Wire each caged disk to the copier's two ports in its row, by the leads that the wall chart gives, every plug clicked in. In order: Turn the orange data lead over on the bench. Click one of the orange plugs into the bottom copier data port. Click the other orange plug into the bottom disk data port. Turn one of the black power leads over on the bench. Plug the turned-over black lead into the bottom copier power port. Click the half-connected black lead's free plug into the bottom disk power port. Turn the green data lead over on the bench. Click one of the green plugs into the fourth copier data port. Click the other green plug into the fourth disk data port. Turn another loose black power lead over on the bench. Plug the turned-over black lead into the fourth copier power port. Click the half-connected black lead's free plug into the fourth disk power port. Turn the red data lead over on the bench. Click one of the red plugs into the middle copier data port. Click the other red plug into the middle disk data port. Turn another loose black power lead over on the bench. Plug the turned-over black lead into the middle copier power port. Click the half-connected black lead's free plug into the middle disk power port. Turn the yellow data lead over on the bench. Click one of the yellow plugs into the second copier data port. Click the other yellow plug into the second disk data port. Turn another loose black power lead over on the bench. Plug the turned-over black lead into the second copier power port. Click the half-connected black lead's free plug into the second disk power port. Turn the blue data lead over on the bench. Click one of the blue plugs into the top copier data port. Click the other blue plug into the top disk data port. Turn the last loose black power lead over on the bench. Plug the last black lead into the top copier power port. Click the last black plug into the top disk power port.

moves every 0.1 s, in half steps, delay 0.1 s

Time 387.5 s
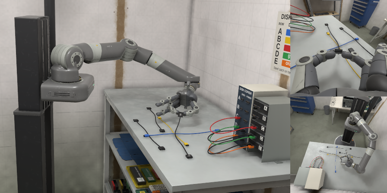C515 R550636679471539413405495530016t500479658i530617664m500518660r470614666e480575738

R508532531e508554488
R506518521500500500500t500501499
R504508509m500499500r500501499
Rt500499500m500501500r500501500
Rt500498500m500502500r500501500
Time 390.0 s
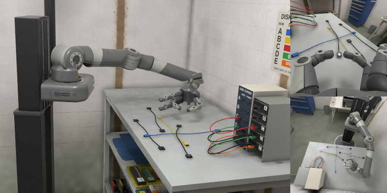C515 R555632694470542414405494530026t500474658i530621660m500524660r470623658e482576736

R496452489546500486500i500503497
R491456484550500484500i500503497e460396523
R488466481552500485500i500503497e464406512
R487480477552500485500i500503497
R487496473552502485500
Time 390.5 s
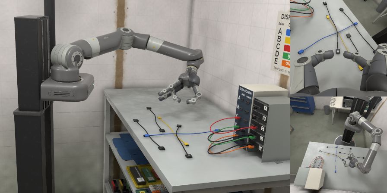C515 R553621690478580444404493528026t500474658i530619662m500524660r470623658e472543741

R487510473551502488500i500503497
R488520477551500488500i500503497
R490526480553500487500i500503497
R491526484553502487500
R496528484553502487500i500505496
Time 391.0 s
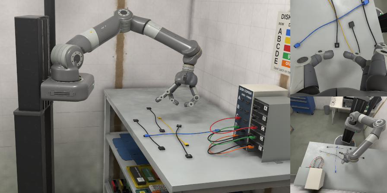C515 R550627685488599490404491525026t500474658i530616665m500524660r470623658e474522727

R497530486552500490500i500506495e538446403
R496532489554500489500i500505496
R496532489554502489500i500505496
R496536491552502490500i500505496
R499536492550502491500i500505496
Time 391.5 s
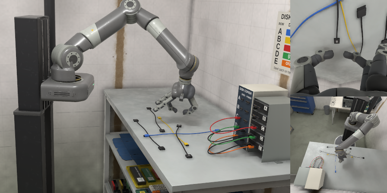C515 R549635683498592538403489522026t500474658i530621661m500524660r470623658e487514701

R499532492546500490500
R498524494534500493500
R499516496523500497500i500502498
R499508498513500499500
R499504498
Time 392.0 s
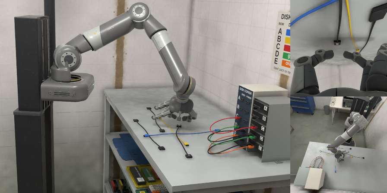C515 R549642682504576565402489518026t500474658i530623659m500524660r470623658e495519684

hold
hold
hold
hold
hold
R500510500
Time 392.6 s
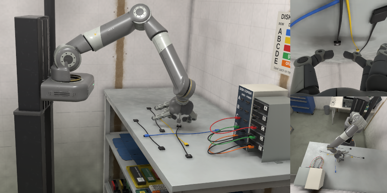C515 R549642682504575566402489519026t500474658i530623659m500524660r470623658e496519684

R501522502
R501530502
R500532500
R500526500
R500516500
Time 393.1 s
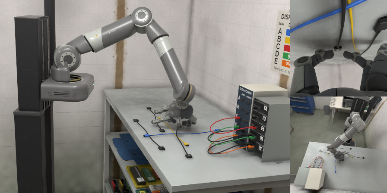C515 R549649682503575566402488518026t500474658i530623659m500524660r470623658e498524683

R500508500500500500500
hold
R500500500
Rt500504500i500502498m500495499
Rt500505500
Rm500495500
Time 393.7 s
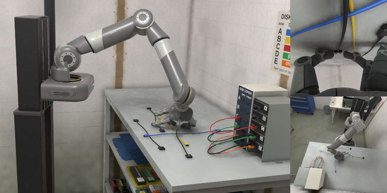C515 R549650682504575566402489518025t500475658i530623659m500523660r470623658e499525683

Rt500503500m500495500
Rt500503500m500495500
Rt500500499i500502498m500497498r500501499
Rt500503497i500499501m500492495r500498501
Rt500506496i500495504m500487492r500494505
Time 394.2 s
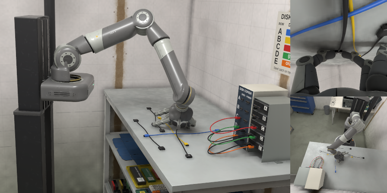C515 R549650682503575566402488518017t500478658i530622659m500518660r470623659e499525683

Rt500508496i500492507m500487493r500492506
Rt500509496i500491507m500486493r500493505
Rr500496503
Rt500510495i500492506r500499501
Rm500485493
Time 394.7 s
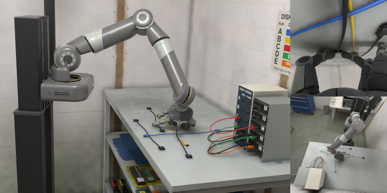C515 R549650682503575566402488518016t500478658i530618662m500518660r470608670e499525683

R500500500
R502494499
R506484498i500492506m500485492r500499500
R512468493501504497500i500492506
R521452487499508498500i500493505r500499500
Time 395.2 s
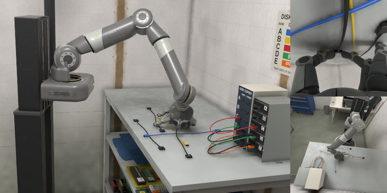C515 R550647682503575566402488519016t500478658i530611668m500518661r470607671e498523683

R537444479499514498500i500496502r500495503
R553442472499522498500i500499500r500493504
R564446461500528500500
R567450453499532498500
R570452448501534497500r500497501
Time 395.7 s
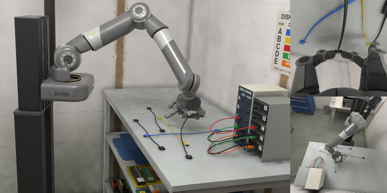C515 R563632674517576563408489538016t500478658i530602674m500518661r470601674e495518681

R566454443499534498500
R563458436499534496500r500497501e502502499
R559458433499534496500r500496501
R554460431499534498500
R549462424499534498500
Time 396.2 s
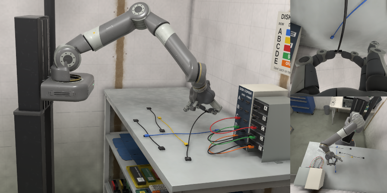C515 R581620657537575554425490565016t500478658i530602674m500518661r470595676e496518679

R542466418497534497500
R536470414497534497500
R528482415497534497500
R524492415497534497500
R522506420497532499500e512524493
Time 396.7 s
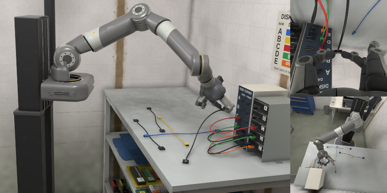C515 R592612633553576538449493586016t500478658i530602674m500518661r470594676e497520675

R520516432497530499500e516530498
R526522453499524498500
R530522473499518498500
R530520490497512499500
R530516501
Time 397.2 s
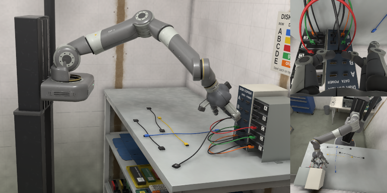C515 R600617619560576525469493595016t500478658i530602674m500518661r470594676e501528674

R522510506
R512506504
R505502502
hold
hold
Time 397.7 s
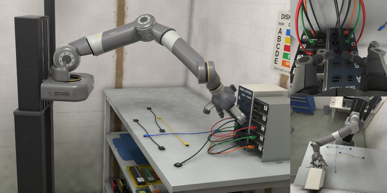C515 R604619620561576524470494595016t500478658i530602674m500518661r470594676e502531674

hold
R501500497
R502500495
R504502494501498502500
R504500494
R503498492501498502500
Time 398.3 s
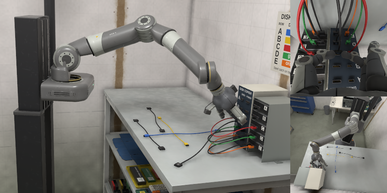C515 R605619619560576525470493595016t500478658i530602674m500518661r470595676e503532672

R502498495
R503500497500498500500
hold
hold
hold
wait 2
